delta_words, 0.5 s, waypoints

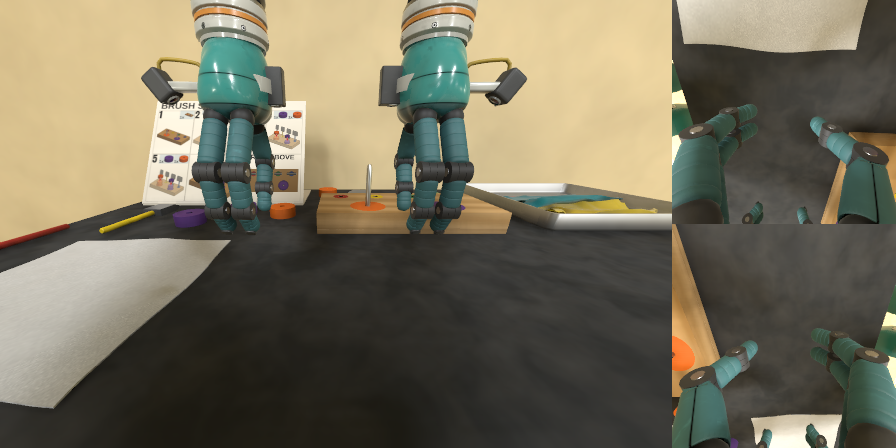R 88 68 242, 0 100 -1, 1 -1 -100, 59, tips 0 -39 146, 12 38 147, -12 38 147. L -92 68 241, -1 100 -1, 1 1 100, 59, tips 0 39 146, 12 -37 147, -12 -38 147. Base. Head 0 20. Camera 155, 0 34 94, 100 0 0

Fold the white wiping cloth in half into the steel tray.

R away 1 open 1t500500500i500500500m500500500 L away 1 open 1t500500500i500500499m500500500 B494581499
